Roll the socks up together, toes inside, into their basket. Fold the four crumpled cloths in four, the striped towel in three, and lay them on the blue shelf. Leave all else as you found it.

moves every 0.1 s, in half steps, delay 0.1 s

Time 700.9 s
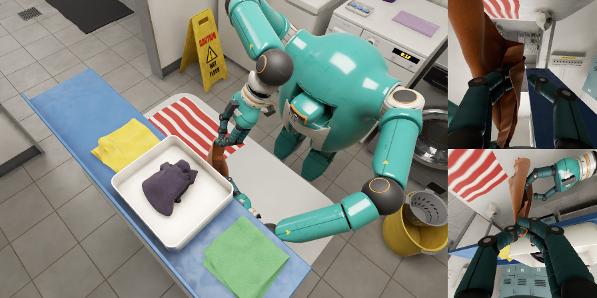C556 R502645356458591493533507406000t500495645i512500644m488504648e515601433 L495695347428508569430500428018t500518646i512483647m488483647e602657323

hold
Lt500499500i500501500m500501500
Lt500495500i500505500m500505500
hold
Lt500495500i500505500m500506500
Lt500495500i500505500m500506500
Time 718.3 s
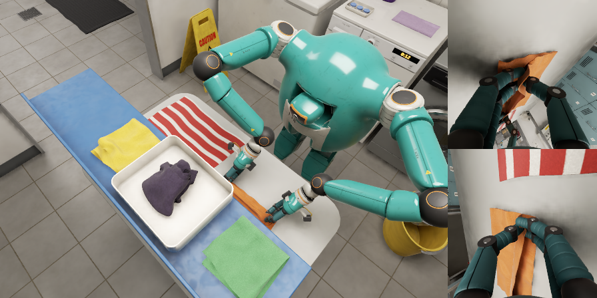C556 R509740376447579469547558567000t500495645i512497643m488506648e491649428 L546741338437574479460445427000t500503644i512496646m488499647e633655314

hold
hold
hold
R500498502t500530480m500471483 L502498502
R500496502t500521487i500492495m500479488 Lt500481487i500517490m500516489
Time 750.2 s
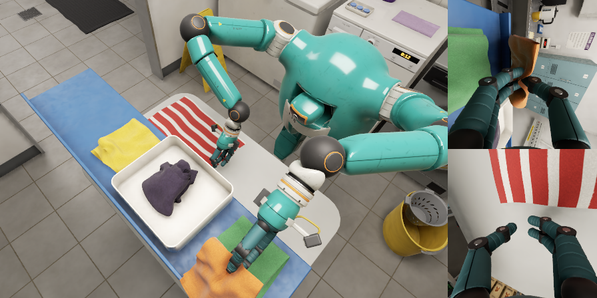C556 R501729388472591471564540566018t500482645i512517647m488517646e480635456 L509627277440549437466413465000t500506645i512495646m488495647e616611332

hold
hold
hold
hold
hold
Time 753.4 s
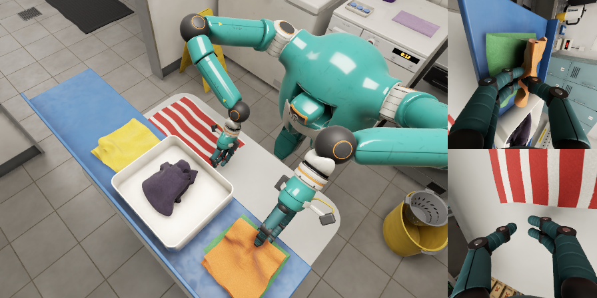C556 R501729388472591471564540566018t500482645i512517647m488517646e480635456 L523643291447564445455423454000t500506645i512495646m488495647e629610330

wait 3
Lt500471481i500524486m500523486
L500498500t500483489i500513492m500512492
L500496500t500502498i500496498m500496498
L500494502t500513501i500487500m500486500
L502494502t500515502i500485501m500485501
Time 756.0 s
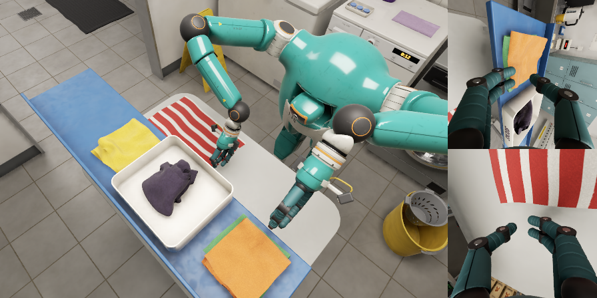C556 R501729388472591471564540566018t500482645i512517647m488517646e480635456 L532637300447564445456423454023t500521646i512481647m488480647e637607331

L523478524
L521480522
L518480518
L516482516
L514484515
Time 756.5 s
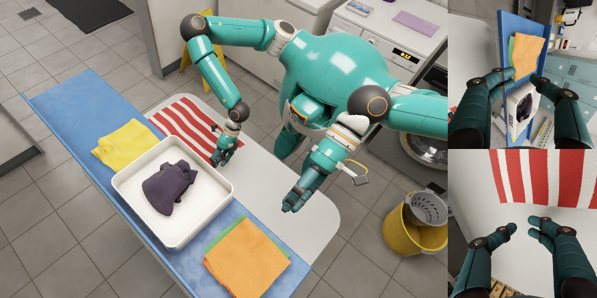C556 R501729388472591471564540566018t500482645i512517647m488517646e480635456 L538631306447564445456423454023t500521646i512481647m488480647e642604333

L511486511
L507490507
hold
hold
hold
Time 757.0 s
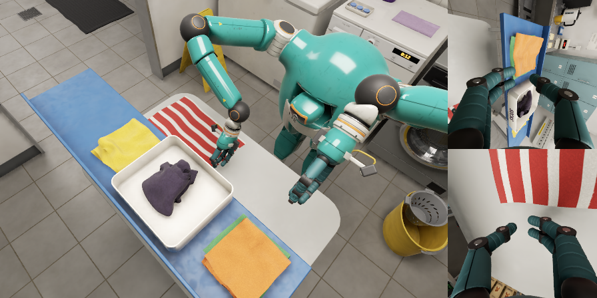C556 R501729388472591471564540566018t500482645i512517647m488517646e480635456 L540628309447564445456423454023t500521646i512481647m488480647e644603334

R494496501498506498500t500491500i500508500m500509500 L502504502504500502500t500503500i500496500m500497500
R490492503498514496500t500486500i500514500m500514500 L504506504506502503500
R486490504496516496500 L507506505509502505500t500503500m500497500
R486490502496516496500 L507506507511502505500
R486490504496518496500 L507506507511504505500
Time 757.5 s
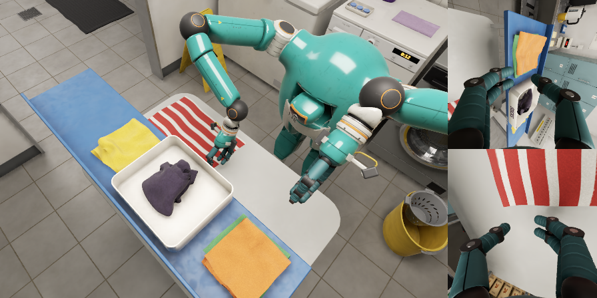C556 R499727389471591471569540560040t500471646i512528647m488528646e480634458 L541629310445565448457424451028t500523646i512478647m488478647e646604333

R484490504496520496500 L507508507511504507500
R482490504495520494500 L507510507511502507500
R482490504493520495500 L507510507511502507500
R480490504494520497500 L505512510511504505500
R480492504496522496500 L507512509511504507500
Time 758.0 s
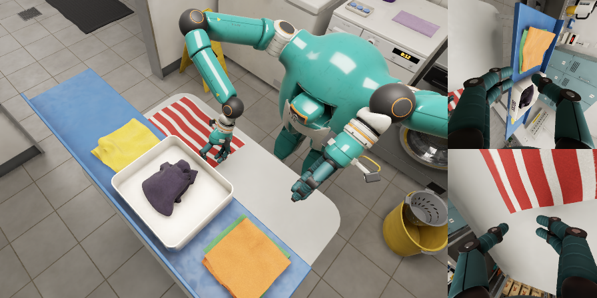C556 R494724390470591472581540542045t500468646i512531647m488531646e479634461 L543631312439567457460428444030t500524646i512477647m488477647e651607332

R478492504493524495500 L507514509513504507500
R476490505493524495500 L507516509515504506500
R474490505493526495500e499494512 L505516511515504508500
R474490505493526493500 L505518511515504508500e522510500
R472492505493528493500 L507522511515504508500
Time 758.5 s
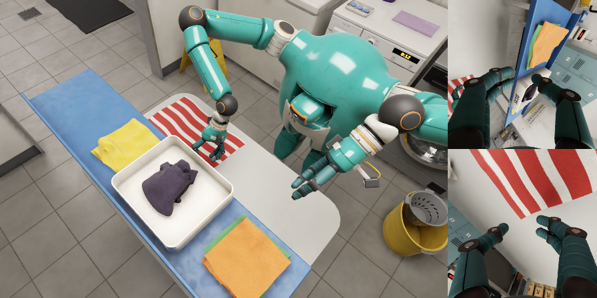C556 R488722391468591474590538520045t500468646i512531647m488531646e478634465 L545635315433567468463433436030t500524646i512477647m488477647e656611330

R468490505491530495500 L506518513515504510500
R469494507491530495500 L505526511517504508500
R466492506491530493500 L503526512517506510500
R464494506491532493500 L503528512517506510500
R464496506491532493500 L503528512517504510500
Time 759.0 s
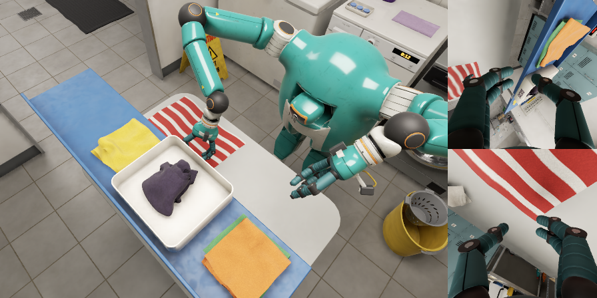C556 R479720393466591476594532491045t500468646i512531647m488531646e478634470 L546642319426565481466440428030t500524646i512477647m488477647e662615329

R462496506491534493500 L501528512517506510500
R462498506491534493500 L501530512519506510500
R461500508491534493500 L501532512519506510500
R459500509491532493500 L499534512521506512500
R458500507491532495500e499502508 L497534512524506514500
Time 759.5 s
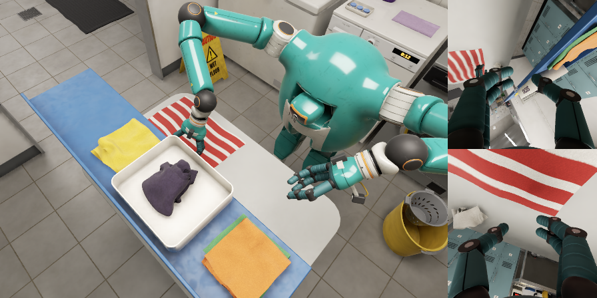C556 R469719395465592479588524459045t500468646i512531647m488531646e477636474 L546650323420560495467450420030t500524646i512477647m488477647e667621328

R460502506491532495500e500500504 L496536515524508514500
R460502506491532495500 L494538515524508514500
R458504507491532495500 L492538515524506514500
R458506507491532495500 L492540517524506514500
R458506507491530495500 L490540517524506514500
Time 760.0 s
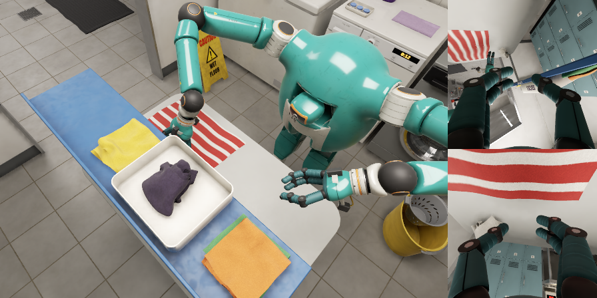C556 R458720397464592483573516433045t500468646i512531647m488531646e477637476 L544659327413548512468465412030t500524646i512477647m488477647e669627326

R458506507491528495500 L490540517521506512500
R460508506494528497500 L488540517519506512500
R462506504494526497500 L486538518519506512500
R462508504494526497500 L486538518519506510500
R464508506494524497500 L488536517517506510500
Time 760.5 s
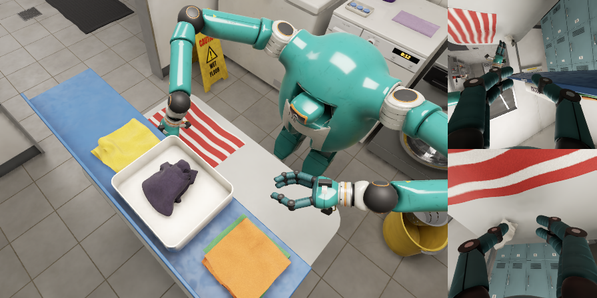C556 R447722399464592486553508416045t500468646i512531647m488531646e476639476 L541670332410535525466479408030t500524646i512477647m488477647e668636322

R466508506494522497500 L488536515517506510500
R466508504494522497500 L488536515517504510500
R468510503494520497500 L488534515515504510500
R470508503494520497500e499502492 L487532513515504508500
R470506503494518497500 L489532513515504508500
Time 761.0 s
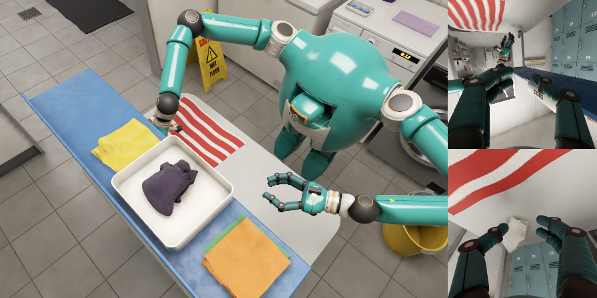C556 R438724401464593488535501406045t500468646i512531647m488531646e475642475 L538679336408523533464490407030t500524646i512477647m488477647e665651318

R472508503496518498500 L489530513513504509500
R472508505496518498500 L489528511513504509500
R472508505496516496500 L487530511513504507500
R474508503496514496500 L489528511511502507500
R484506502498510500500 L493516509
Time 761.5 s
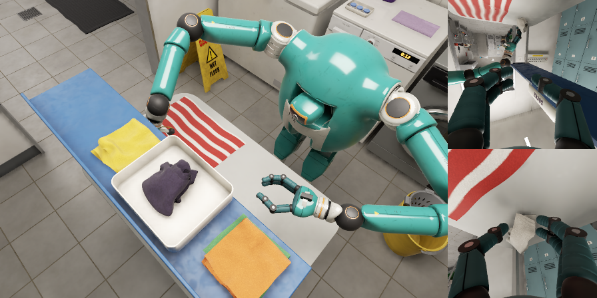C556 R430726402465593490519496402045t500468646i512531647m488531646e475644473 L535687340409512539461499408030t500524646i512477647m488477647e662667317

R496502502498504500500 L498506502502500502500
hold
R500500500500500500500
hold
Rt500496500i500504500m500504500
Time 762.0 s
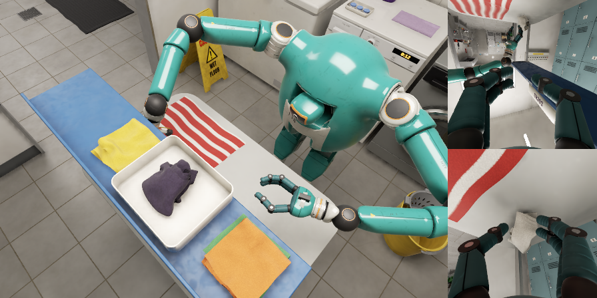C556 R429727402464593490516495401045t500468646i512531647m488531646e475645472 L534688341408510539461500408030t500524646i512477647m488477647e661672317

R492502497500504502500t500487500i500512500m500513500
R485504492500508504500t500484500i500516500m500516500
R481508488498510504500
R476512486498510504500
R474514487498514504500
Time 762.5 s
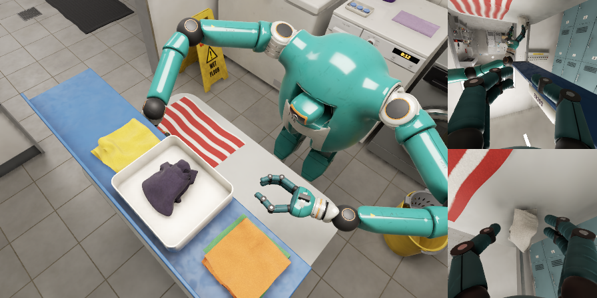C556 R426728400462592491511495401073t500454646i512544647m488544647e475646469 L534688341408510539461500408030t500524646i512477647m488477647e661672317

R474518487499516506500
R474520487499516506500
R477524488499516506500
R479524490499512506500
R483526492
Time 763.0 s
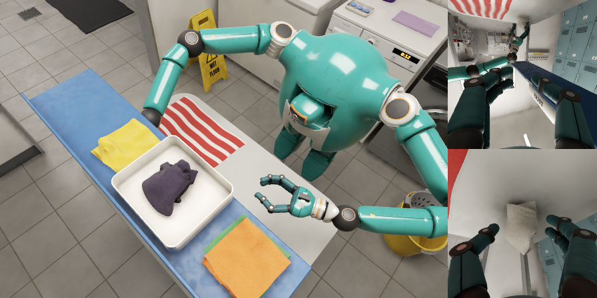C556 R418733397456590497496494400078t500452646i512547647m488547646e476652461 L534688341408510539461500408030t500524646i512477647m488477647e661672317

R487524493500502502500
R489524495
R492524497
R492520499
R496512498
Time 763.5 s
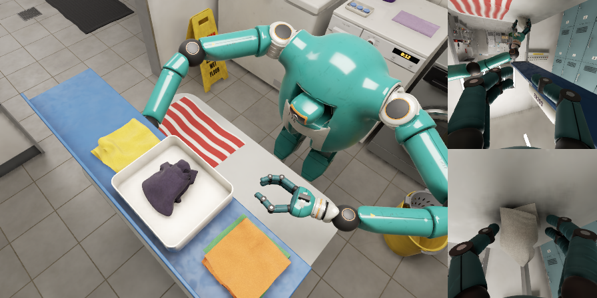C556 R415740396455589498494494400078t500452646i512547647m488547646e476658456 L534688341408510539461500408030t500524646i512477647m488477647e661672317

hold
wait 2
R500500502t500505500i500496500m500495500
hold
R500502504t500505500i500495500m500495500
R500502504t500504500i500495500m500495500
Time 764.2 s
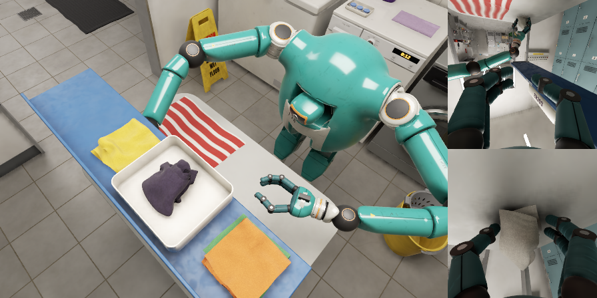C556 R415741396455589497495494400072t500455646i512545647m488544646e477659455 L534688341408510539461500408030t500524646i512477647m488477647e661672317

R498502504t500504500i500495500m500495500
R500502504t500504500i500495500m500495500
Rt500505500i500495500m500495500
R500502502t500505500i500495500m500495500
Rt500505500i500495500m500495500
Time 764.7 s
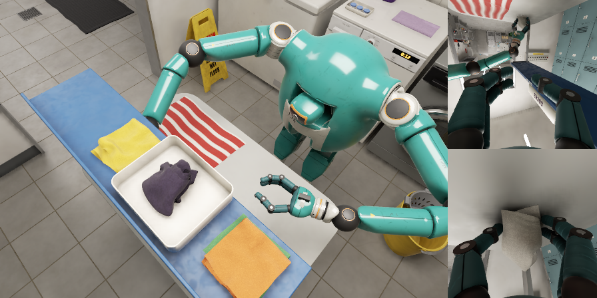C556 R415741397455589497494494400060t500461646i512538647m488537646e476659456 L534688341408510539461500408030t500524646i512477647m488477647e661672317

Rt500505500i500495500m500495500
Rt500505500i500495500m500495500
Rt500505500i500495500m500495500
Rt500505500i500495500m500495500
Rt500505500i500494500m500495500
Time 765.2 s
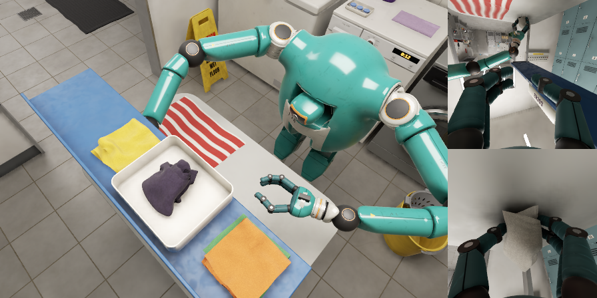C556 R415741397455589497495494400046t500468646i512531647m488531646e476659457 L534688341408510539461500408030t500524646i512477647m488477647e661672317

Rt500505500i500494500m500495500
Rt500505500i500494500m500495500
Rt500505500i500494500m500495500
Rt500505500i500494500m500495500
Rt500505500i500494500m500495500
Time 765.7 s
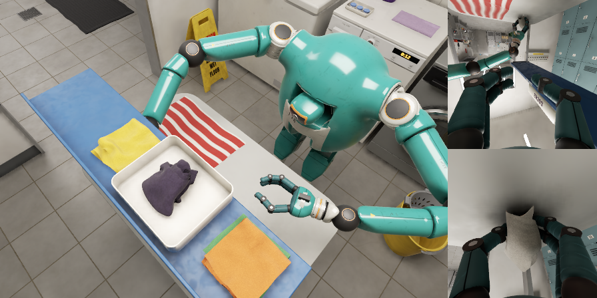C556 R415741397455589497495494400031t500475646i512523647m488524646e476659457 L534688341408510539461500408030t500524646i512477647m488477647e661672317

Rt500505500i500494500m500495500
Rt500505500i500494500m500495500
Rt500505500i500494500m500495500
Rt500505500i500494500m500495500
Rt500506500i500494500m500495500
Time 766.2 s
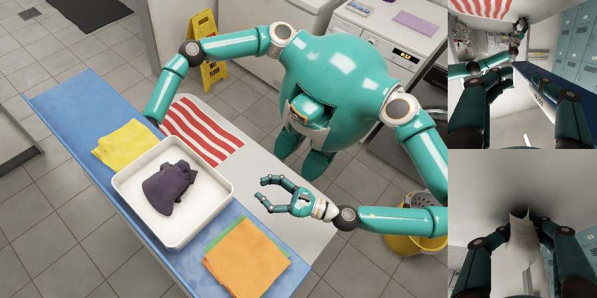C556 R415741397455589497495494400017t500482646i512515647m488518647e476659456 L534688341408510539461500408030t500524646i512477647m488477647e661672317

Rt500506500i500494500m500495500
Rt500506500i500494500m500494500
Rt500506500i500493500m500494500
R500500502t500507499i500493499m500494499
Rt500508499i500492499m500493499e502494498
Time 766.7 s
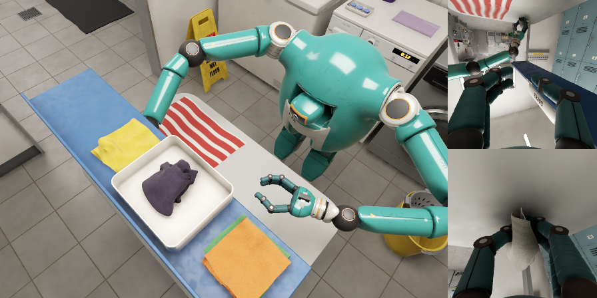C556 R415741397455589497495494400005t500488647i512509648m488512647e476659456 L534688341408510539461500408030t500524646i512477647m488477647e661672317

Rt500503498i500492498m500492499
Rt500502498i500496498
Rt500508497i500493497m500495498
Rt500520492i500485493m500488494
Rt500531484i500477488m500480489
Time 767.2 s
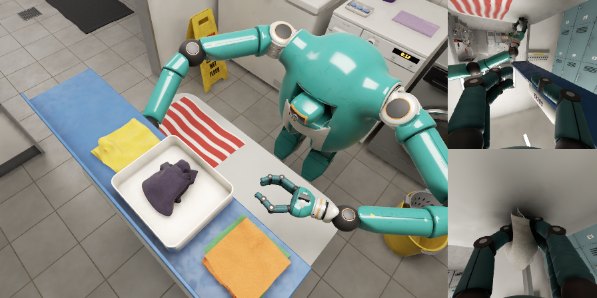C556 R415741397455589497495494400004t500487647i512507648m488508648e477658456 L534688341408510539461500408030t500524646i512477647m488477647e661672317

Rt500536477i500471483m500474485
R502498500
R510486501
R518474500t500533478
R524470499t500528483i500476487m500479489
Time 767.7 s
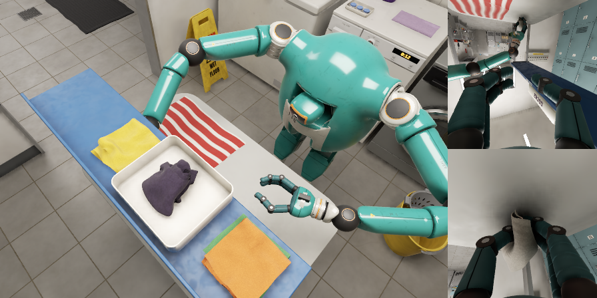C556 R416740397455589498495495400000t500491646i512507648m488508647e476657457 L534688341408510539461500408030t500524646i512477647m488477647e661672317

R526472499t500523488i500480491m500484492
R528474501t500518491i500484493m500487494
R530474503
R534474502
R536472500
